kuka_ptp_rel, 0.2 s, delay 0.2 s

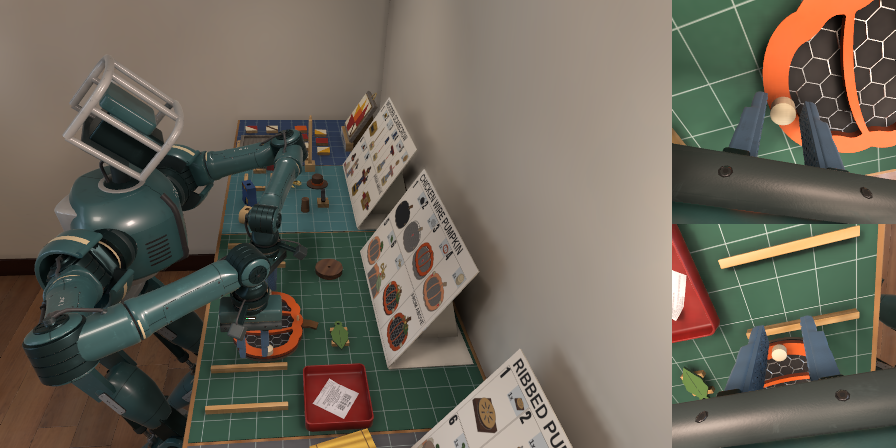R joints 123 55 -107 107 -70 95 -58, 421 -258 108, 0 0 -100, -95 -30 0, 30. L joints 107 16 -98 107 -75 82 -105, 366 -3 32, 0 0 -100, -24 -97 0, 31. Torso joints 255. Base. Camera 683 -907 863, -14 82 -55, 98 19 4

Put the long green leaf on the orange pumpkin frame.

R: PTP_REL {A1 -2.27, A2 -6.94, A3 0.44, A4 -5.52, A5 0.29, A6 -1.80, A7 0.99}
R: GRIP(54.5)
L: PTP_REL {A1 2.46, A2 3.37, A3 1.00, A4 1.98, A5 2.52, A6 1.52, A7 -1.23}
